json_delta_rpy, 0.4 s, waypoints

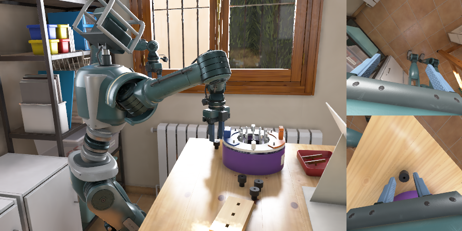R 380 -253 49, 0 -1 -100, 98 18 0, 42. L 384 325 186, 0 0 -100, 0 -100 0, 110. Base. Camera -310 -1176 465, 46 85 -27, 88 -48 -3

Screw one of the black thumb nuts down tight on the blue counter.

{"right": {"position": {"x": -1.3, "y": -2.8, "z": -28.4}, "rotation": {"roll": 0.0, "pitch": 0.0, "yaw": 1.3}, "grip": 0.32}, "left": {"position": {"x": 0.1, "y": -0.1, "z": 0.0}}, "base": {"forward": -0.1, "left": -0.1, "turn_left": 0.0}}
